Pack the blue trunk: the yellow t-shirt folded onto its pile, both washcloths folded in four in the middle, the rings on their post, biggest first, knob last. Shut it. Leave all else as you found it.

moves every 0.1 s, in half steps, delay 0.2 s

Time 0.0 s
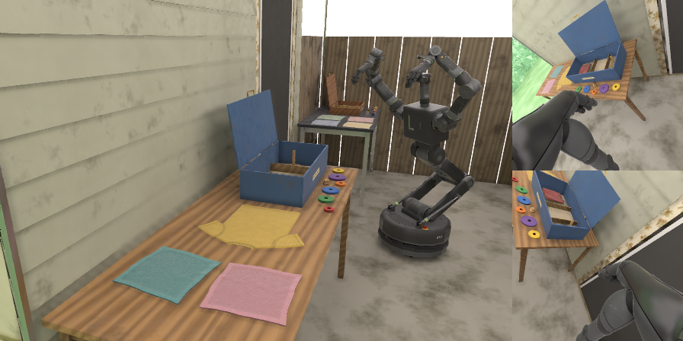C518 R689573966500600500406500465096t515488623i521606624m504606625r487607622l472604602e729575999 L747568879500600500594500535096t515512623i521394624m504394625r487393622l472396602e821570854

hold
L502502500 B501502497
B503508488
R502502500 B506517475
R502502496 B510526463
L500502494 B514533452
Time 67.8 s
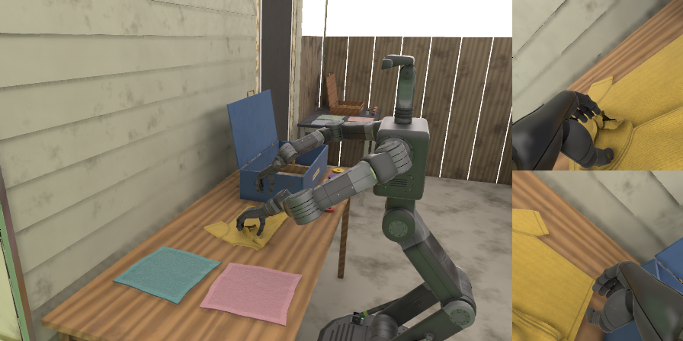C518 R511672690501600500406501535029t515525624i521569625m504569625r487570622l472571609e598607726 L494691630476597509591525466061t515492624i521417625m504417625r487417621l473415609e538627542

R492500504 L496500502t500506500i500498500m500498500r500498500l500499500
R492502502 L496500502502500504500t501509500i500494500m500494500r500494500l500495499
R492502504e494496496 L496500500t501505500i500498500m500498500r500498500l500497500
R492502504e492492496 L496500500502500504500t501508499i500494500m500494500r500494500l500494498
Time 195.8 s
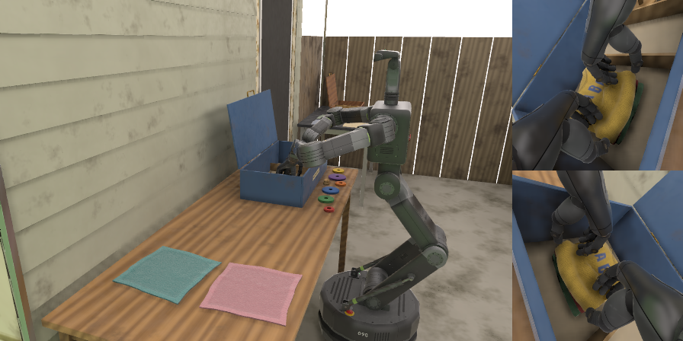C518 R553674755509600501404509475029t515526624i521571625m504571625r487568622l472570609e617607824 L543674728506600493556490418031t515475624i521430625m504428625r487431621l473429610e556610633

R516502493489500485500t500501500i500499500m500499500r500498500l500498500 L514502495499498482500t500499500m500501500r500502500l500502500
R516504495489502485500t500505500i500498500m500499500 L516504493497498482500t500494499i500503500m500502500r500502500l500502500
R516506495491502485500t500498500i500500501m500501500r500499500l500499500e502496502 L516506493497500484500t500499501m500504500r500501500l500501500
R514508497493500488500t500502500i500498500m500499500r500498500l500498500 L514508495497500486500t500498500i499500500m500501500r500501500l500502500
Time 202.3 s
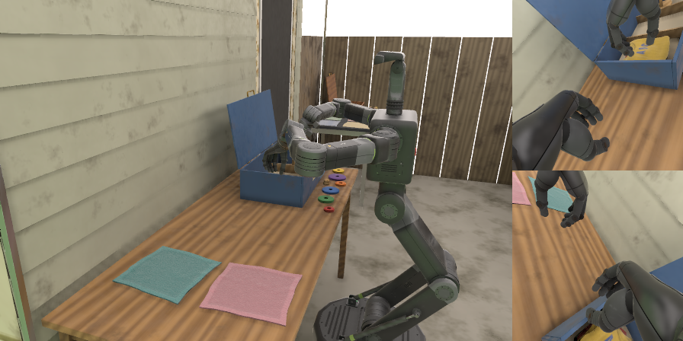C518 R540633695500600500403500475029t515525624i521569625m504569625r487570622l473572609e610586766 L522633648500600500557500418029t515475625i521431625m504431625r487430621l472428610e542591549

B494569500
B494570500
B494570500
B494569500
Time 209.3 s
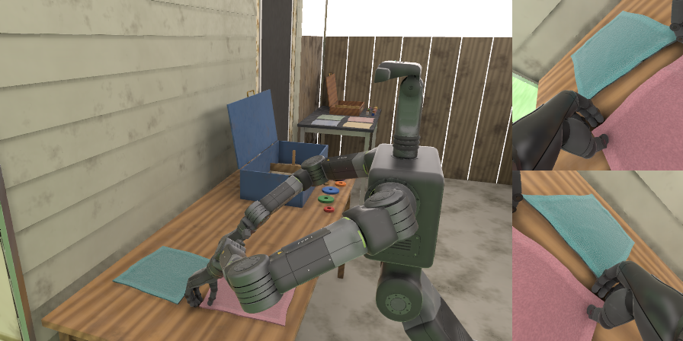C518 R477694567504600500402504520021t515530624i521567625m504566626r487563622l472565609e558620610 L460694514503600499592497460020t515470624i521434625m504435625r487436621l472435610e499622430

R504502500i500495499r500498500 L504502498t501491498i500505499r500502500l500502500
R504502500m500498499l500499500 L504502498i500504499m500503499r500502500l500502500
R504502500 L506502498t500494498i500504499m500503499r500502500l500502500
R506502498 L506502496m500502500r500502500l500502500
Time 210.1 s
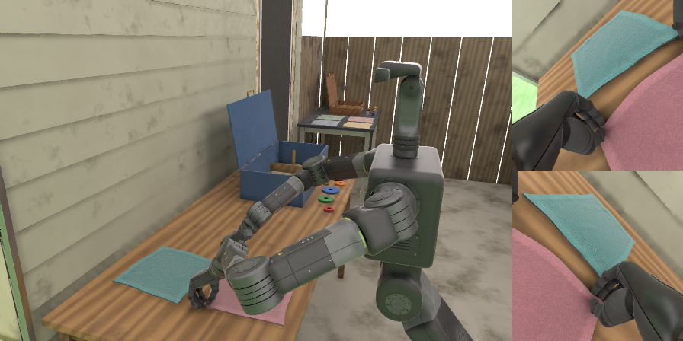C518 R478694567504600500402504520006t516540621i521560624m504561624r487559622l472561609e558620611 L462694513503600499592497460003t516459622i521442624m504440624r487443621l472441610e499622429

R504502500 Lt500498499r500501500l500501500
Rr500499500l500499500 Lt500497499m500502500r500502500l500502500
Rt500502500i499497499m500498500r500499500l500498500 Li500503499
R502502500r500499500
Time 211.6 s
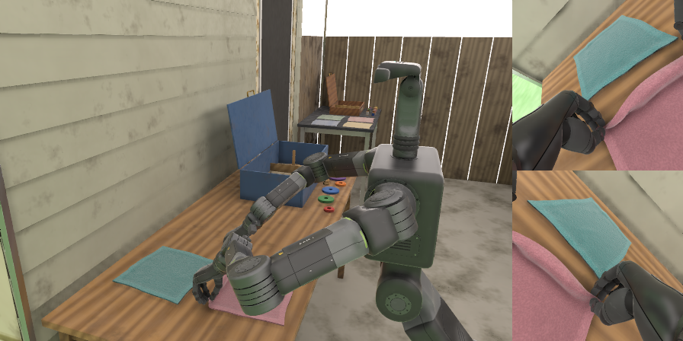C518 R482688566503600499402503520003t516542622i521559624m504559624r487556622l473558609e560617614 L465688512503600499592497460000t516458622i521444625m504443624r487446621l472444610e499620426

R539462488 L539462488502500502500m500502500e503486478
R541464488502500504500 L541464488502500504500r500501500
R543466489502500506500 L543466489502500506500i500504499l500501500
R545468487502500508500 L545468487504500508500t501496499
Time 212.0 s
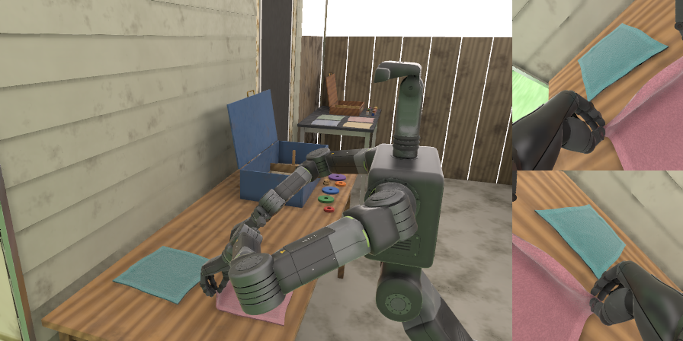C518 R489680564501600500402501520003t516542622i521559624m504559624r487556622l473557609e563614618 L472680509501600500592499460000t516457622i521443625m504443625r487446621l472444610e500617422

R547470487501500510500 L547470487505500510500
R549472485501500510500 L549472485505500510500t500495499i499504499
R549480485503500512500e517498513 L549478485503500510500m500502499r500501500
R549488485503500512500 L549488485503500510500i499505498l500501500
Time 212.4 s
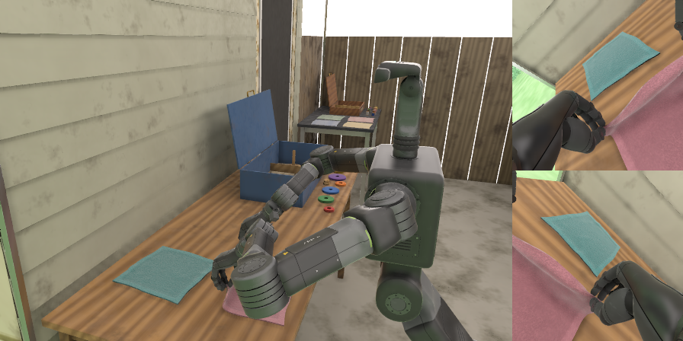C518 R497673561495600501402495520003t516542622i521560625m504559624r487556622l473557609e567612621 L480674507496600502592505460000t516457622i521444625m504444625r487447621l472445610e501616417

R549502487503500514500 L551502485505500512500t501495498m500503499
R549514485503500514500 L549514485507500514500i500506498r500501500e515520489
R551526485503500516500 L549526485507500516500
R549532485503500516500 L547532485507500516500
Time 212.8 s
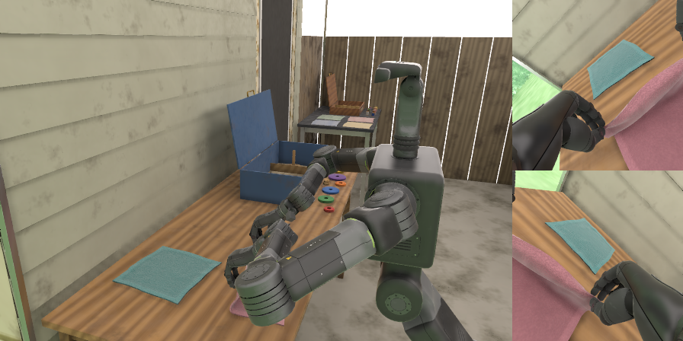C518 R506670558487599503403486520003t516542621i521560625m504559624r487556622l473557609e571613623 L489670504488599505591513461000t515457622i521444625m504444625r487448621l472446610e504617414

R547536487503500516500 L547536485505500514500
R543536487503500514500 L545536487505500514500
R541538488503500514500e516536493 L543538489505500512500
R539540488503500512500 L541540488505500512500
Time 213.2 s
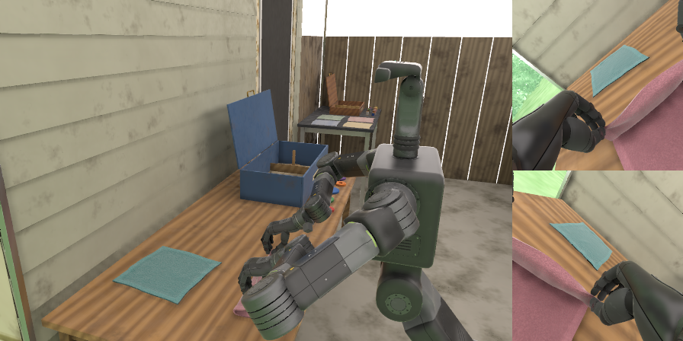C518 R515676556476597505405475519002t516542621i521560625m504559624r487556622l473557609e575621623 L498676501477597510589525461000t516457622i521444625m504445625r487449621l472446610e508624412

R535538490501500512500 L535538490505500510500
R531536490501500510500 L529536492503500510500e514526503
R522528495502500508500 L520528493504500506500
R514522495502500506500 L514520497502500504500
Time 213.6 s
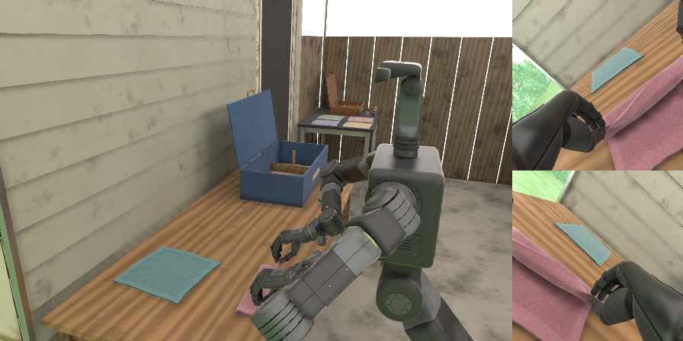C518 R522683553467594506408467519002t516542621i521560625m504559624r487556622l473557609e579629621 L506683499469594513586534463000t516457622i521444625m504445625r487449621l472446610e512631411

L508512498
R502506498 L504506500500500502500
hold
hold
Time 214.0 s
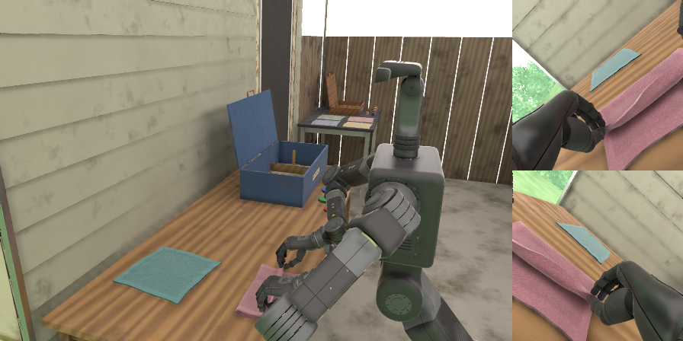C518 R525687552463593507409462519002t516542621i521560625m504559624r487556622l473557609e581633620 L509687498466593515585537463000t516457622i521444625m504445625r487449621l472446610e514634412

hold
hold
hold
R500502502 L498502500
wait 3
R502502500 L502504498
R506506498 L506506498
R512510497500500502500 L512508495500500502500
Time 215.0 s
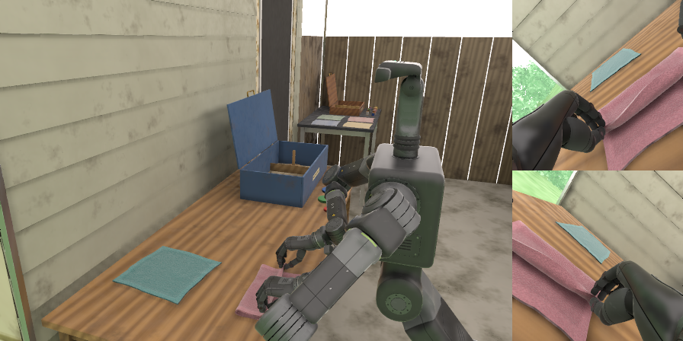C518 R525687552463593507409462519002t516542621i521560625m504559624r487556622l473557609e581633620 L509687498465593515585538463000t516457622i521444625m504445625r487449621l472446610e514634412

R516512495 L518510495502500502500
R520514493502500502500 L524514493502500502500
R522514493502500502500 L524516493502500502500
R522514493e504512494 L522516493
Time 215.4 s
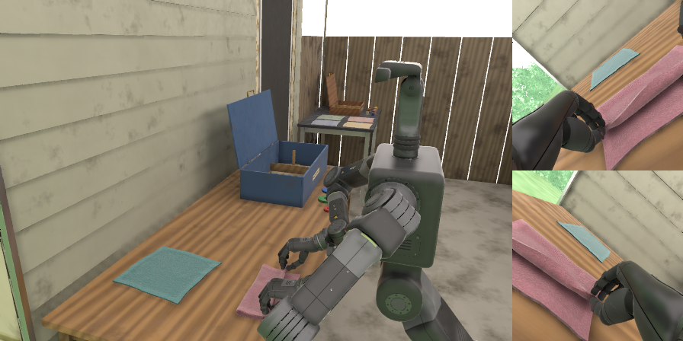C518 R528688552462592507410461519002t516542621i521560625m504559624r487556622l473557609e582634619 L511688497465592515585539463000t516457622i521444625m504445625r487449621l472446610e515636412

R518512495500500504500e502508496 L520514493502500502500
R514512495 L516510495
R510510497 L512508497500500502500
hold
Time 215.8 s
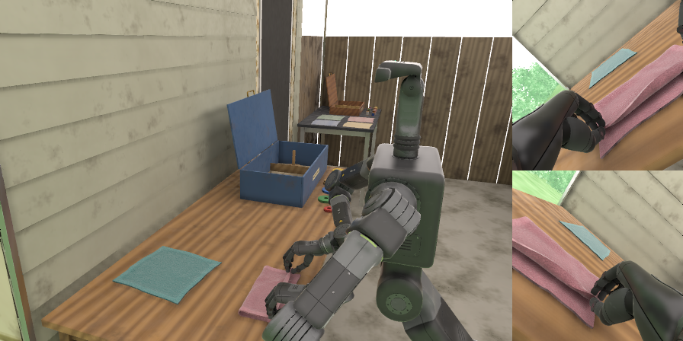C518 R532691551460591508410460518002t516542621i521560625m504559624r487556622l473557609e583636618 L515691496463592516584540464000t516457622i521444625m504445625r487449621l472446610e517638411

hold
hold
R496500500 L504504496
R492500502 L510504495
R490500499 L514504493
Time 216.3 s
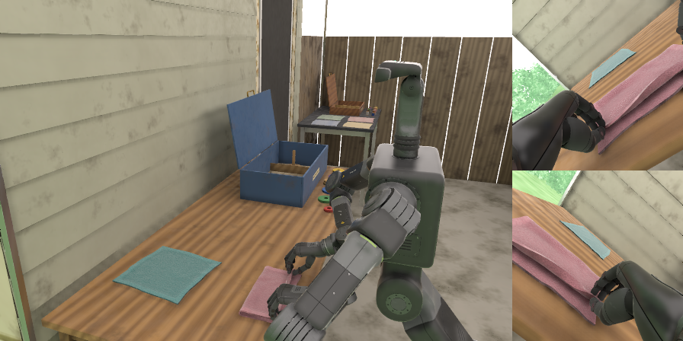C518 R533691550460591508411459518002t516542621i521560625m504559624r487556622l473557609e583637618 L516691496463591516584541464000t516457622i521444625m504445625r487449621l472446610e518640411

R490500499 L514504495e500504502
R490498499 L514504495
R490498501 L512504497
L508504496
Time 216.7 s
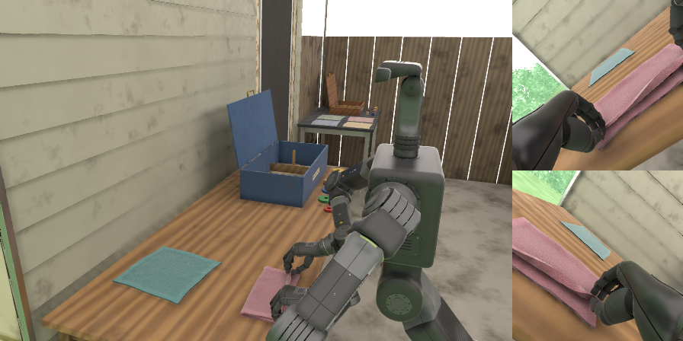C518 R531691550460591508411459518002t516542621i521560625m504559624r487556622l473557609e583637618 L519692494463591516584541464000t516457622i521444625m504445625r487449621l472446610e519640411

hold
Lt500497499i500504499m500501499r500499500l500499500
Lt500503501i500500499m500499500r500495500l500496500
L500500500t499507502i500498500m500498500r500493500l501495499
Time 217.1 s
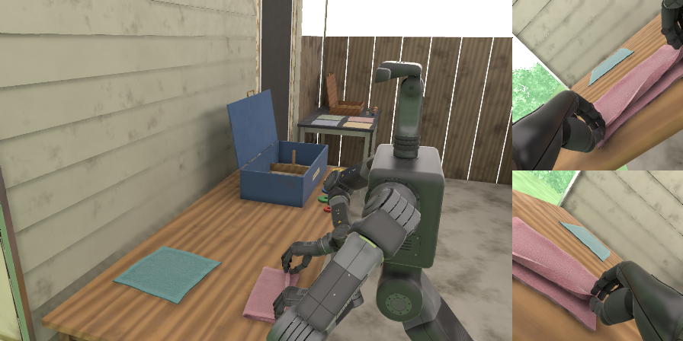C518 R530691550460591508411459518002t516542621i521560625m504559624r487556622l473557609e582637618 L521692494463591516584541464000t516457622i521444625m504445625r487449621l472446610e519641411

R502502500t500502500 Lt499509502i500496501m500496501r500492500l500495499
R504502498t500499501i500498500m501500500r500502500l499502500 L502500500i500496501l500495500
Rt499493502i500501500m500503500r500506500l499506500 L502500500i500497500m500497500l500495500
R504500498t499488503i500504501m500506501r500509500l500507500 L502498500t500503500i500498500m500497500r500498500l500496500
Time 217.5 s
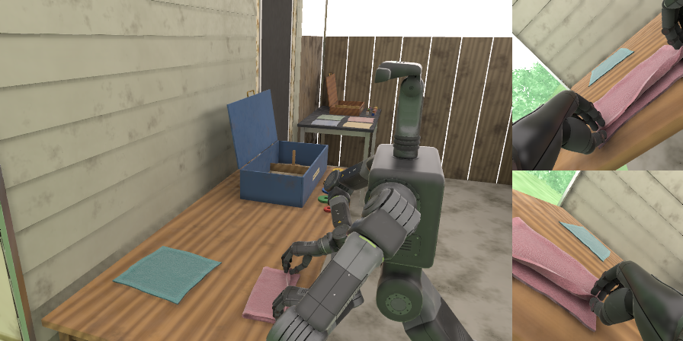C518 R530691550460591508411459518002t516542622i521560625m504559624r487556622l473557609e582637618 L521692494463591516584541464007t515464624i521442625m504442625r487441621l472441609e519641411

R504500500t499490502i500503501m500504501r500506500l500506500 Lm500498500
R506500500t500490501i500506501m500506501r500507500l500507500 L500498500t500503500i500497500m500497500r500497500l500497500
R506500498t500497500i500502500m500501500r500502500l500503500 L500496500
R506494498500500498500t500495500i500505500m500505500r500505500l500506500 L502490500498500498500t500504500i500496500m500496500r500496500l500496500
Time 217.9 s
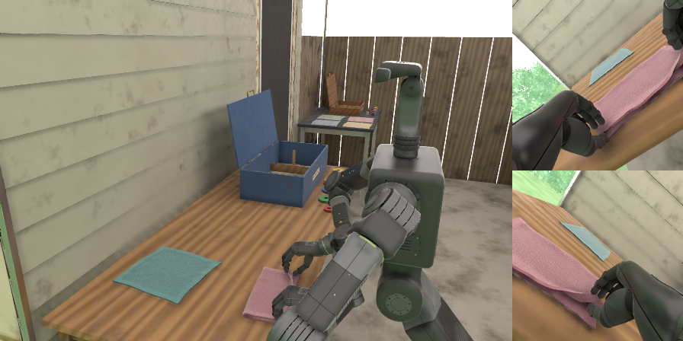C518 R531690550460591508411459518017t515531624i521563626m504563625r487564622l472565609e582637618 L521692494463591516584541464014t515468624i521439626m504439625r487439621l472437609e519641411

R508486498498500494500t500499500i500501500m500501500r500501500l500501500 L502486500498500494500t500502500i500498500m500498500r500498500l500498500
R508478498498500492500t500496500i500504500m500504500r500504500l500504500 L502478500496500492500t500504500i500496500m500496500r500496500l500496500
R508476498498500492500t500498500i500502500m500501500r500501500l500501500 L500474500496500492500t501502500i500498500m500498500r500498500l500498500
R508478498498500494500t500496500i500503500m500503500r500503500l500503500e492486505 L500476500t501503500i500497500m500497500r500497500l500497500
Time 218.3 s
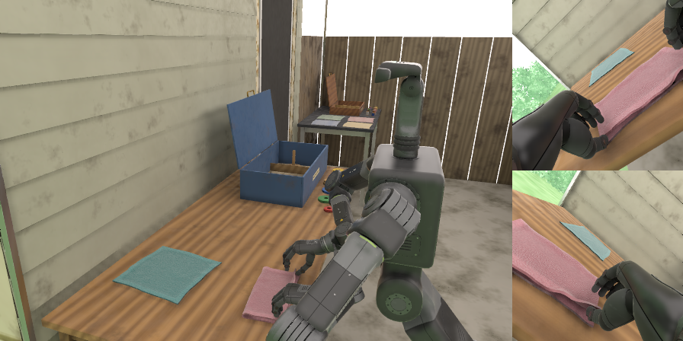C518 R532688550462592507410462519025t515527624i521567626m504567625r487568622l472570609e583637618 L521689494465592515585538463020t514471624i521436625m504435625r487435621l472433609e519640411

R506484500500500496500t500498500i500502500 L502484498498500496500
R504492500500500496500
L500498500
hold
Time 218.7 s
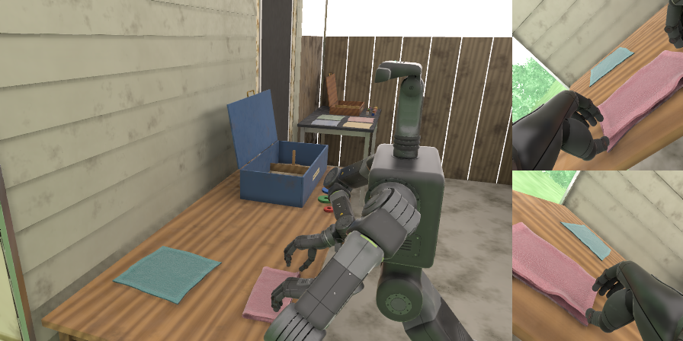C518 R534684549466594507408465519031t515524624i521570626m504570625r487570622l472572609e582635619 L522685493468594514586534463026t515474624i521433625m504432625r487432621l472430609e518639410

hold
hold
R498500500500496500500 L490498497500500498500
R496496500500490498500 L478492495498502496500
R492490502500484494500 L461482490498502494500e483452477
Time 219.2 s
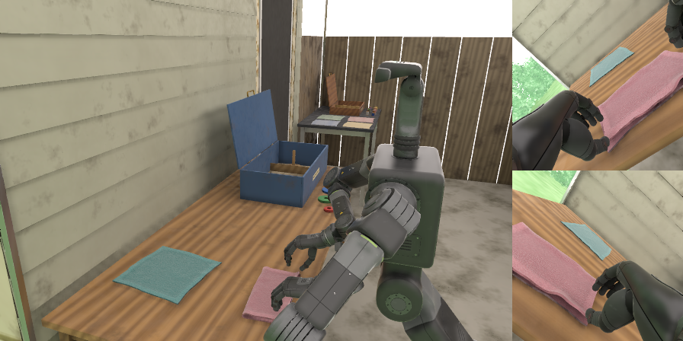C518 R534684549467594507408466519032t515524624i521570626m504570626r487571622l472572609e582634619 L522685493469594513586534463027t515474624i521432625m504432625r487432621l472430609e518639410

R488486499500478492500 L451476489496502494500
R484484497499472490500 L439472488496502492500
R484484493499468488500 L431470488495504490500
R485486489499468486500 L428472492495504488500
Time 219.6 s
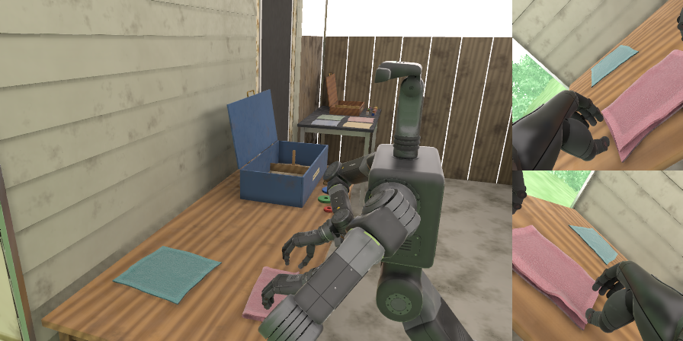C518 R533682549470595503405470507032t515524624i521570626m504570626r487571622l472572609e582630622 L514681492472595512587530461027t515474624i521432625m504432625r487432621l472430609e515631406

R485488487501468486500e487446515 L432476498495502488500
R483492485501468488500e481448509 L436482506496502492500
R483494481503466490500 L437486512498502494500
R482496475505466490500 L439492514498500496500
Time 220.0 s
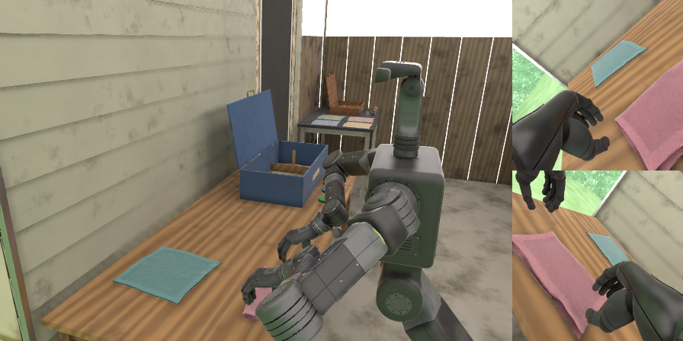C518 R530679547478598498403478486032t515524624i521570626m504570626r487571622l472572609e581620626 L501676490480598509588522458027t515474624i521432625m504432625r487432621l472430609e514619400

R480496469505468490500 L439492514e483480511
R478498463505468490500 L439490514498500498500
R478498459505466490500 L439492516498500498500
R477498454505466490500e440458470 L441492518498500496500
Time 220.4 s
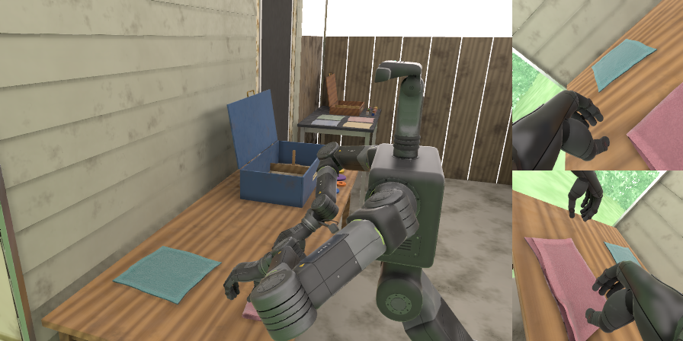C518 R526678541486599496408485465032t515524624i521570626m504570626r487571622l472572609e575611626 L489673493483598508589519458027t515474624i521432625m504432625r487432621l472430609e511614401

R475498450505466490500e434454462 L443494519
R475500448505466490500e433454454 L441494518498500498500
R475500446505466490500e433450448 L441498518498500498500
R475500446505466490500e434448440 L441498518
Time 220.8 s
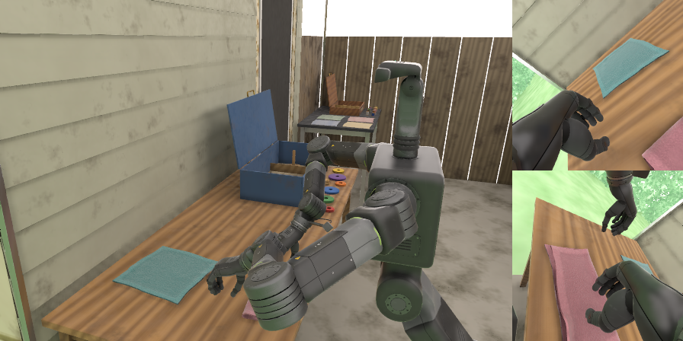C518 R522678532493600497418493444032t515524624i521570626m504570626r487571622l472572609e564604620 L477672496485599507589516458027t515474624i521432625m504432625r487432621l472430609e508611404

R475500446506468492500e436444434 L443498521500500498500
R477504445506468494500e439448424 L445500521500500498500
R478506441508466495500i500499500m500499500r500499500e439448412 L442500525498500498500
R476514440508466495500e447464415 L444502525498500498500
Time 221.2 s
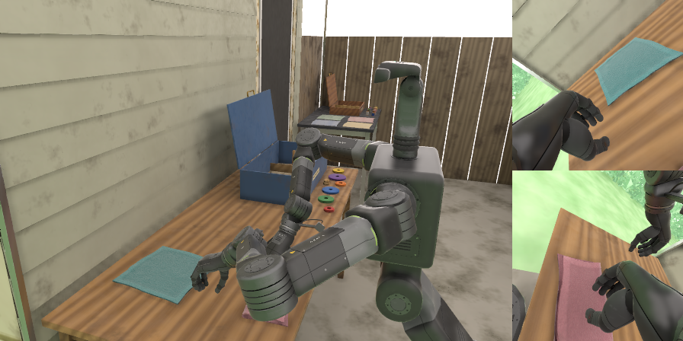C518 R517678522500600500432500427032t515524624i521570626m504570626r487571622l472572609e551594609 L466671500487599506589514457027t515474624i521432625m504432625r487432621l472430609e504610409

R474518438508466495500t500501500l500499500e453480415 L444502527
R474524434508468496500e459496415 L444502527500500498500
R474526432508468496500e465516420 L446504527
R478524437508470496500e474536434 L452502527
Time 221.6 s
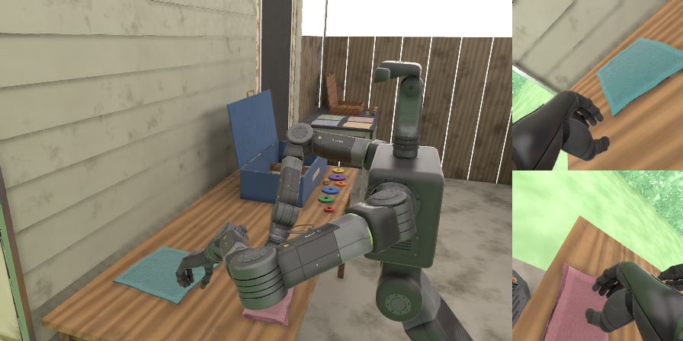C518 R512681510503600506451507413031t515524624i521569626m504569625r487570622l472572609e540586592 L454672505489599505589512457027t515474624i521432625m504432625r487432621l472430609e500609416

R481524443506474496500e481554449 L458506524498500500500
R487518455504478498500e488552463 L467502520
R490514467502484498500e494542474 L477502515
R495508484e497526486 L492502507500500500500
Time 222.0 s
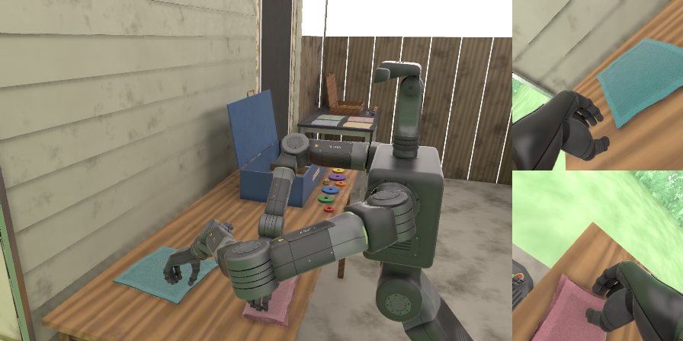C518 R507685498504599512468513406030t515525624i521569626m504569625r487570622l472572609e534592579 L445672510490599505590511457027t515474624i521432625m504432625r487432621l472430609e497609423

L500502504
hold
hold
hold
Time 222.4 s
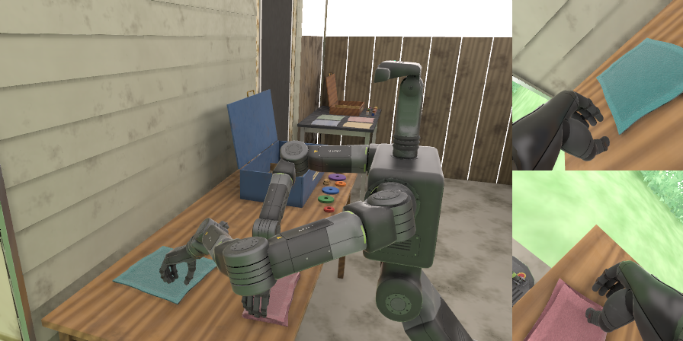C518 R506686495504599513473514405030t515525624i521569626m504569625r487570622l472572609e533597575 L443673511490599504590511457027t515474624i521432625m504432625r487432621l472430609e496609426

hold
hold
R504500500 L504500500
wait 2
R502502502
hold
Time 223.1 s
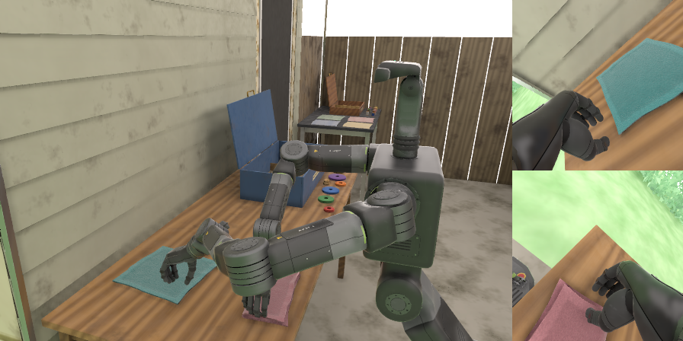C518 R506686495504599513473514405030t515525624i521569626m504569625r487570622l472572609e533597575 L443673511490599504590511457027t515474624i521432625m504432625r487432621l472430609e496609426

hold
R502510500
R502520500e502526502
R502526500e504536504
R502526500e506538506
R502526502e506534504
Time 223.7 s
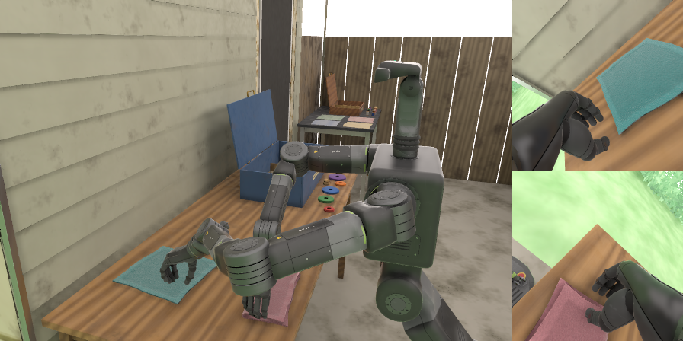C518 R506688495504599513473514405030t515525624i521569626m504569625r487570622l472572609e533599576 L443673511490599504590511457027t515474624i521432625m504432625r487432621l472430609e496609426

R502526502e506532502
R502518502e504520502
R502508500
hold
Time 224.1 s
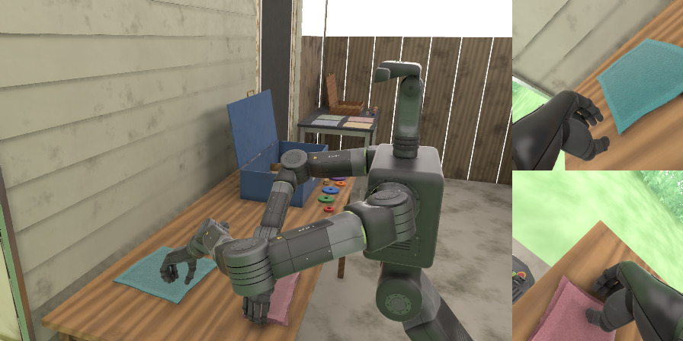C518 R506693495504599513473514405030t515525624i521569626m504569625r487570622l472572609e534606576 L443673511490599504590511457027t515474624i521432625m504432625r487432621l472430609e496609426

hold
R502502502t500502500i500498500m500498500r500498500l500498500e502506502
R502504504t501504499i500497499r500493500l500493500e504512506
Rt501508498i500495499m500497499e504512506
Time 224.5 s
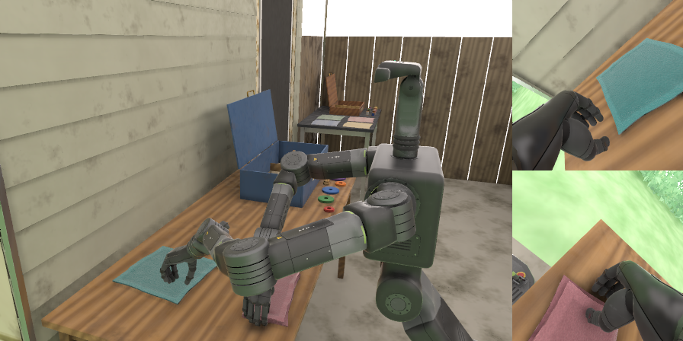C518 R506694495504599513473513405030t515524624i521569626m504569625r487570622l472572609e534607576 L443673511490599504590511457027t515474624i521432625m504432625r487432621l472430609e496609426

R504504504t501509498i500495499m500497499r500494500
R504502504t501512498i500494499m500497499
R504502504t501510498i500495499l501499500
R502502504t501509498i500495499m500497500r500499500l501498500
